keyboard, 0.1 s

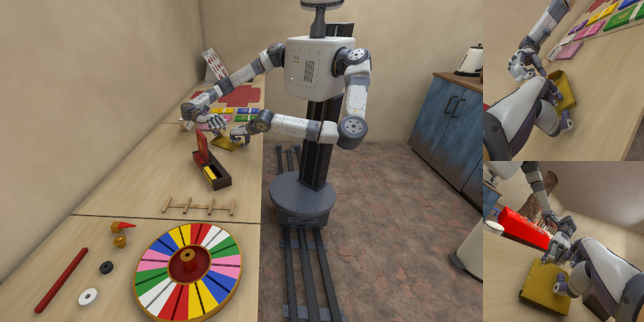R -104 465 975, 55 73 -40, 59 -68 -44, 18, tips 17 23 107, 17 70 108, 6 44 74, -10 40 66, -21 39 60. L -32 519 952, -20 97 15, 77 25 -59, 12, tips 18 -28 106, 17 -66 108, 7 -44 75, -9 -40 66, -21 -39 59. Base. Camera 525, -2 54 84, 100 4 0

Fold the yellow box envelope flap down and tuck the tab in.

R> a2 f4 w1
